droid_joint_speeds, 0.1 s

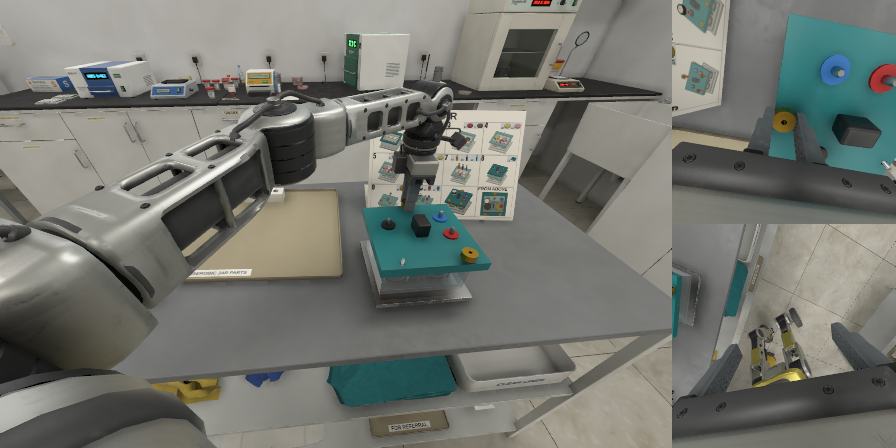R joints 139 57 -100 108 -53 111 -107, 330 -250 360, 0 0 -100, -29 -96 0, 110. L joints 93 11 -92 38 -87 92 -32, 610 144 137, 0 0 -100, -85 -52 0, 24. Torso joints 416. Base. Camera 114 43 452, 68 39 -62, 50 -86 0

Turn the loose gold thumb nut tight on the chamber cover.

[0.00, 0.00, 0.00, 0.00, 0.00, 0.00, 0.00, 0.00, -0.01, 0.01, 0.02, 0.02, -0.02, 0.00, -2.09, 0.81, 0.000, 0.000, 0.000, 0.00]
